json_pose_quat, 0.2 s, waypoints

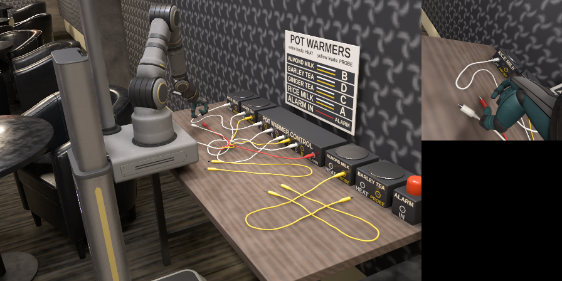R 347 322 867, -4 10 -99, 95 30 0, 11, tips 14 23 90, 14 57 92, 5 37 62. Base. Camera -273 -1313 1513, 34 85 -40, 91 -40 -7
{"arm": {"position": [0.347, 0.322, 0.867], "rotation": [0.043, -0.589, -0.807, -0.029], "gripper": 0.011, "thumb": [0.014, 0.023, 0.090], "index": [0.014, 0.057, 0.092], "middle": [0.005, 0.037, 0.062]}, "base": [0.000, 0.000, 0.000]}

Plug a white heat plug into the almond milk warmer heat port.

{"arm": {"position": [0.338, 0.327, 0.854], "rotation": [0.043, -0.575, -0.817, -0.028], "thumb": [0.014, 0.022, 0.091], "middle": [0.005, 0.036, 0.062]}}
